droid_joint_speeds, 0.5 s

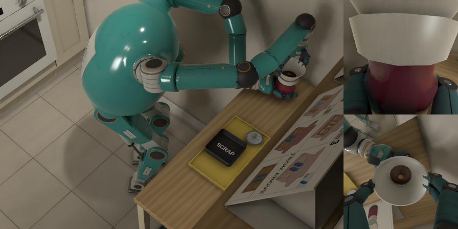R joints 124 42 -71 60 -82 103 -163, 611 -90 150, 0 0 -100, 86 50 0, 97, tips 0 -60 145, 12 53 146, -12 54 146. L joints 137 3 -137 87 -151 79 61, 647 -95 38, 100 -8 -6, -8 -100 -1, 50, tips 0 38 144, 12 -29 145, -12 -29 145. Torso joints 392. Base. Camera 153 -1380 1516, 0 61 -80, 100 3 2

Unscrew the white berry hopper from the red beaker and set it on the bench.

[0.03, 0.01, -0.07, 0.01, 0.05, -0.04, -0.23, 0.35, 0.000, 0.000, 0.000, 0.000, 0.000, 0.000, 0.000, 0.000, 0.000, 0.00, 0.00, 0.00, 0.01, -0.01, 0.00, 0.00, 0.72, 0.000, 0.000, 0.000, 0.000, 0.000, 0.000, 0.000, 0.000, 0.000, 0.000, 0.000, 0.000, 0.000]
